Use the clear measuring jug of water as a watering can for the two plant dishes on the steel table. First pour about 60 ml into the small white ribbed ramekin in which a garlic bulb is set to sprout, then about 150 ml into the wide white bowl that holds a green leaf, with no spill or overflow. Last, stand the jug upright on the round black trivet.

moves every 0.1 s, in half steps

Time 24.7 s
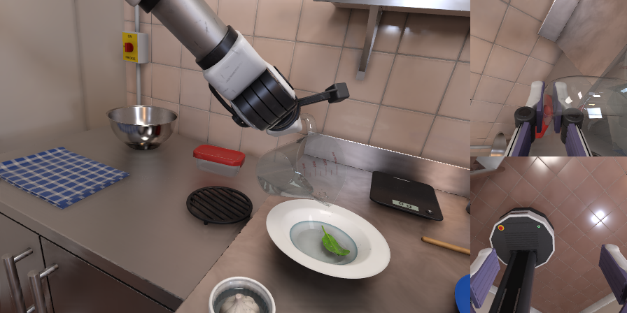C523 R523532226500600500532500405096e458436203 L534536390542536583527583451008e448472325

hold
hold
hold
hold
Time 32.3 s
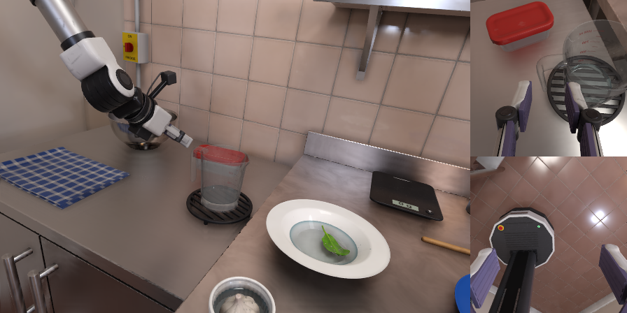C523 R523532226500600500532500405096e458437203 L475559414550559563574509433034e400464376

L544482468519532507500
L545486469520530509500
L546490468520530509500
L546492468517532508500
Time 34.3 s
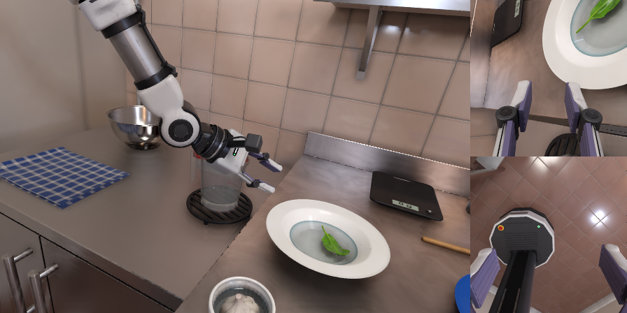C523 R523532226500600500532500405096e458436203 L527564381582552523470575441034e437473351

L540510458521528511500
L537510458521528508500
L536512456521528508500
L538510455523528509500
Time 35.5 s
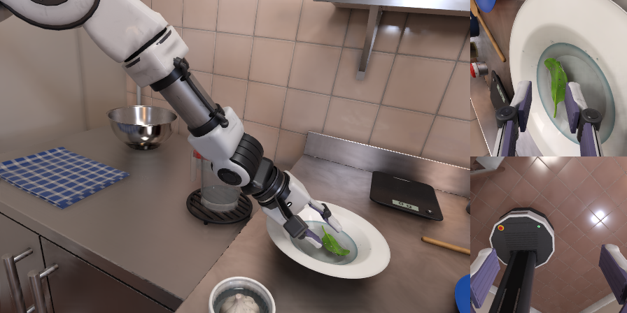C523 R523532225500600500532500405096e458436203 L550577358579561507440580495034e452490335

L499502498
hold
hold
hold
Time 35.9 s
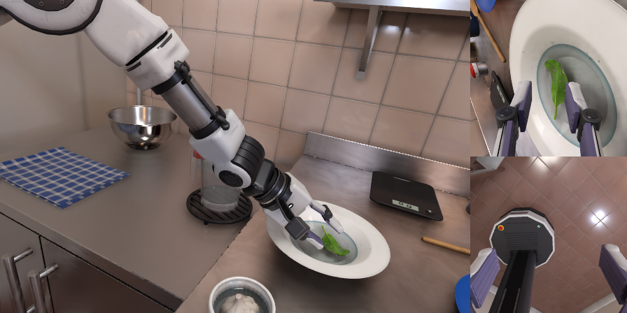C523 R523532225500600500532500405096e458436203 L551577358580560507440580495034e452491335

hold
hold
L492500498
hold
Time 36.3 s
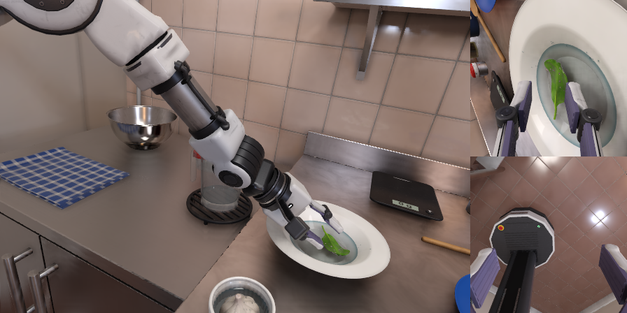C523 R523532225500600500532500405096e458436203 L550578358580560507440580495034e452491335

hold
L496498498
hold
hold
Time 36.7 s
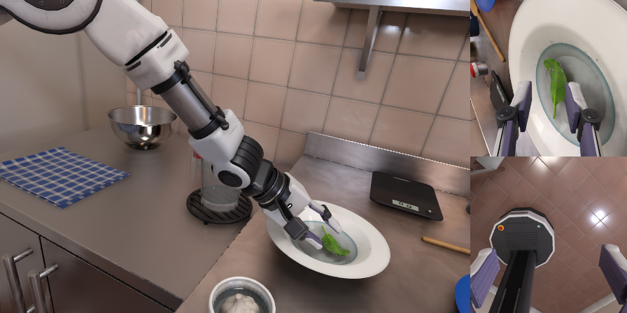C523 R523532225500600500532500405096e458436203 L550578359580560507440580495034e452491335

L499504498
L502510499
L502514499
L499514498
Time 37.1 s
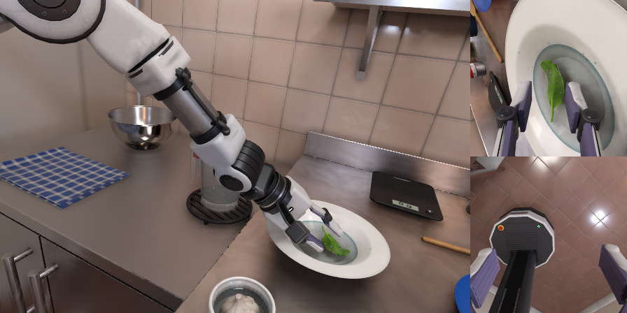C523 R523532225500600500532500405096e458436203 L551580359580560507440580495034e453493335

L499512498
L502508499
L506504501
L506500501
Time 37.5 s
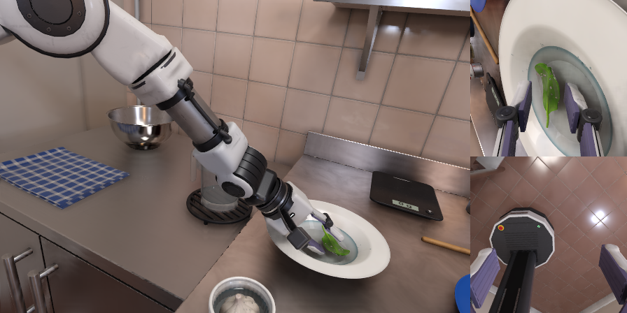C523 R523532225500600500532500405096e458436203 L553582359580560507440580495034e453497335

L503498501
hold
hold
L493498497
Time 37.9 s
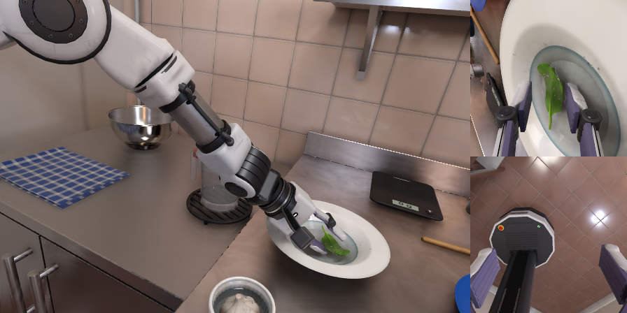C523 R523532225500600500532500405096e458436203 L554582359579560507440580495034e453498335

hold
hold
L500498500
L506496501
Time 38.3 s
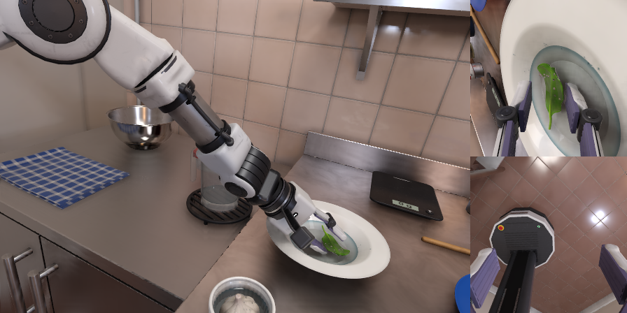C523 R523532225500600500532500405096e458436203 L554582360580560507440580495034e453498335

L503492501501500497500
L502486499500500496500
L502482499500500496500
L506482501501500494500
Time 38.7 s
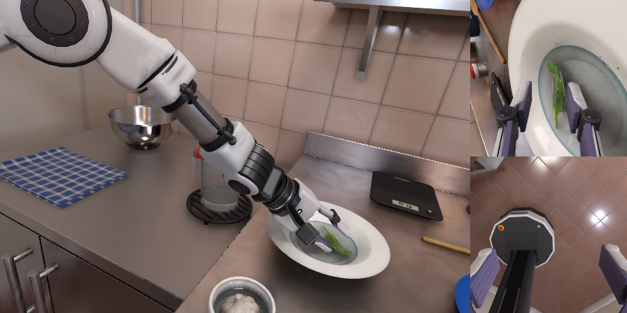C523 R523532225500600500532500405096e458436203 L556580360581559507442581495034e453498335

L511484502501500494500
L517486504500500493500
L521488508500500493500
L524492508501500494500
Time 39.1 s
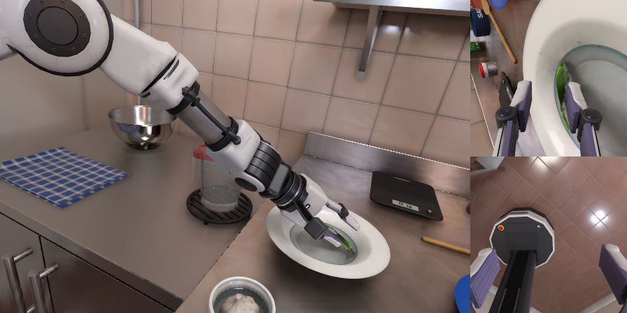C523 R523532225500600500532500405096e458436203 L560577361583555507445583495034e454502336

L524490508500500496500
L520486506500500496500
L509478504
L500470500
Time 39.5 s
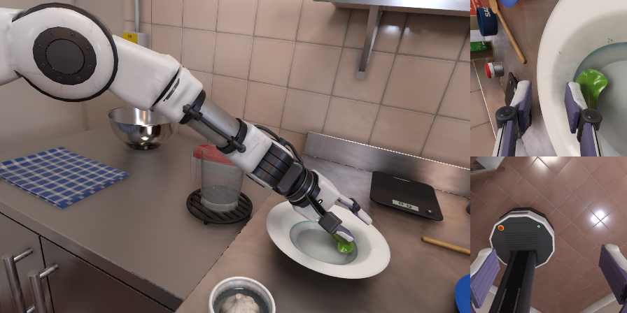C523 R523532226500600500532500405096e458436203 L566575364584553507447585495034e454507336

L493478497
hold
hold
hold
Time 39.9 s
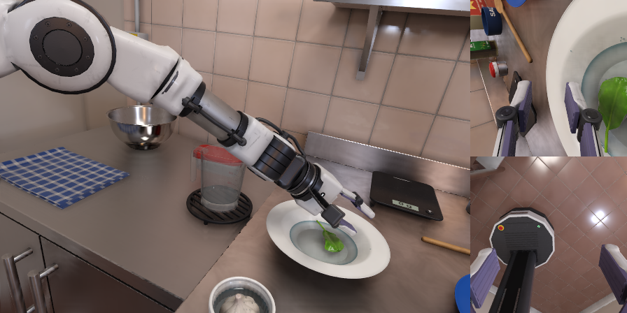C523 R523532225500600500532500405096e458436203 L566572364585553507447585495034e454506336

hold
hold
L490496495
hold
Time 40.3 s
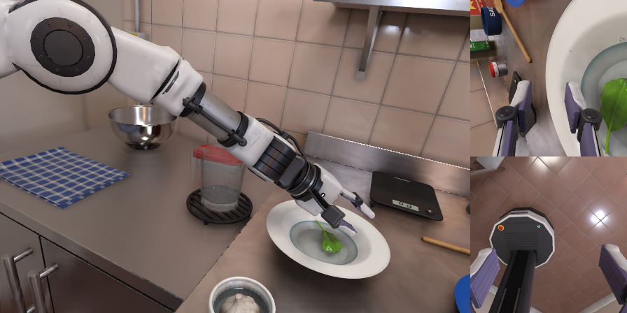C523 R523532225500600500532500405096e458436203 L566572364585553507447585495034e454505336

hold
hold
L488486496500500500540
L480468494500500500540
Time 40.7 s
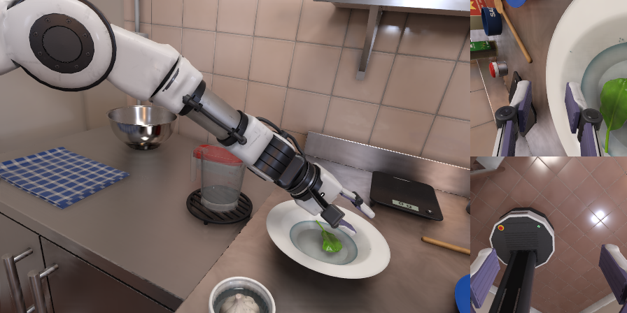C523 R523532226500600500532500405096e458436203 L566571363585553507447585495040e454504336

L462444489500500500540
L443430484500500500535
L426430480
L416438475
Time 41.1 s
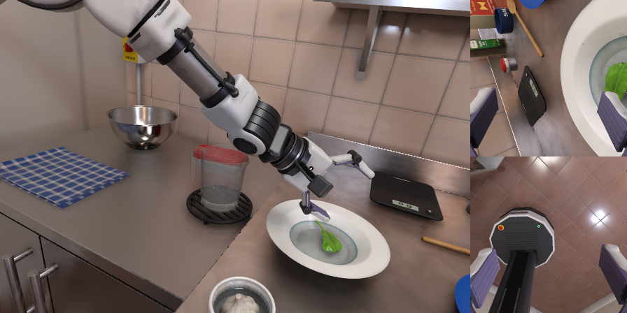C523 R523532225500600500532500405096e458436203 L556558361585552507448585495096e449482335

L409448472
L407456473
L411468476
L425480479
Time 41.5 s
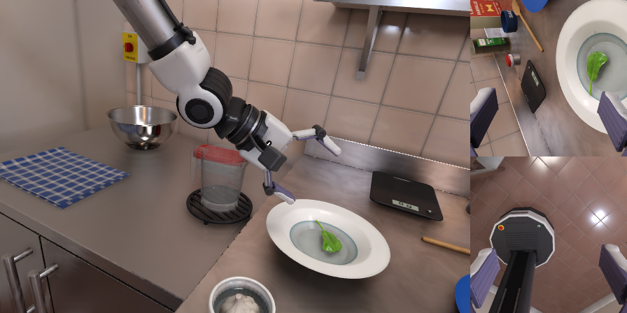C523 R523532225500600500532500405096e458436203 L539549357585552508448585495096e439462334

L447490484
L465496489
L482500495
hold
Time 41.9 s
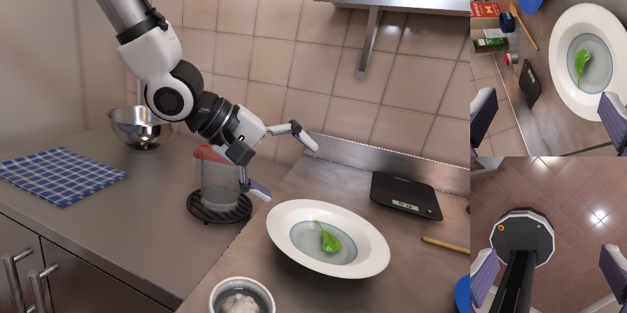C523 R523532225500600500532500405096e458437203 L529547354585553507448585495096e435457334

hold
hold
hold
L500498500
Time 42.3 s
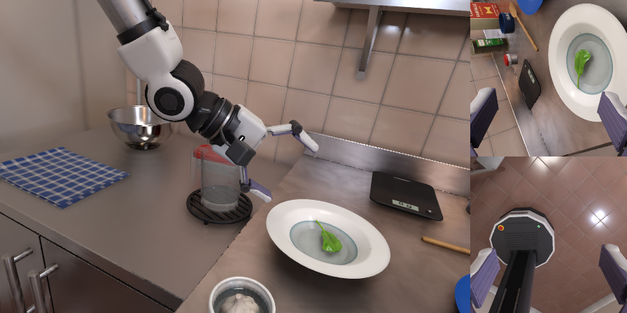C523 R523532225500600500532500405096e458436203 L529547354585553507447585495096e435457334

L502498499
hold
hold
L497498499
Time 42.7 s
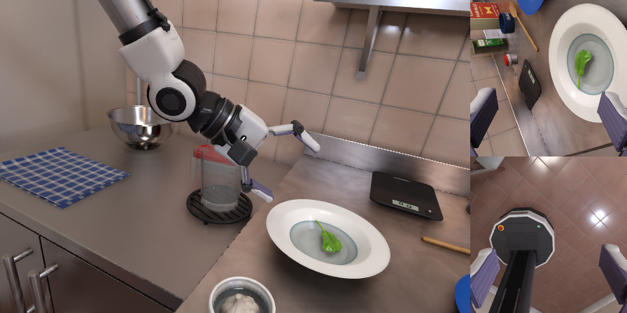C523 R523532225500600500532500405096e458436203 L529547354585553507447585495096e435457334

hold
hold
hold
hold
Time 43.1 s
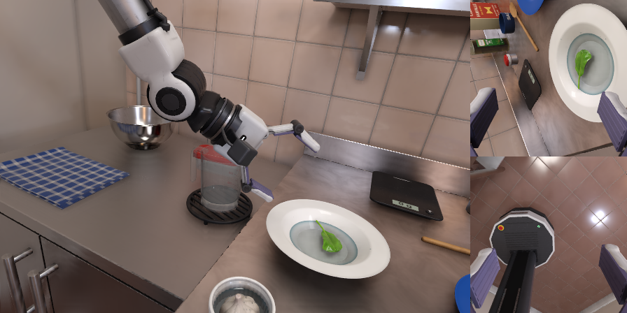C523 R523532225500600500532500405096e458436203 L529547354585553507447585495096e435457334

hold
hold
hold
hold
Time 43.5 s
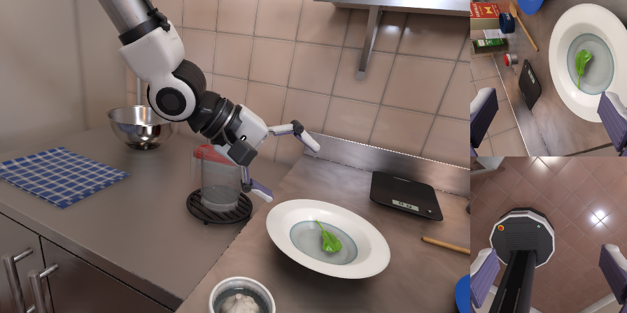C523 R523532225500600500532500405096e458436203 L529547354585553507447585495096e435457334

hold
hold
hold
hold
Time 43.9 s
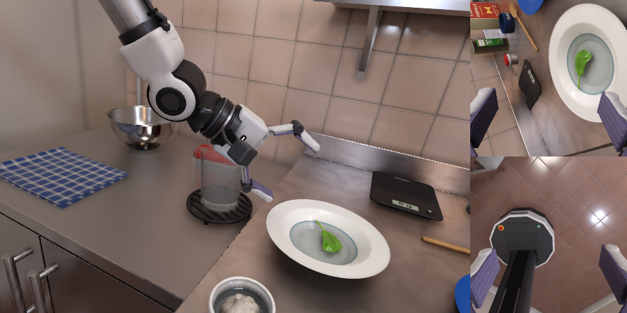C523 R523532225500600500532500405096e458436203 L529547354585553507447585495096e435457334

done
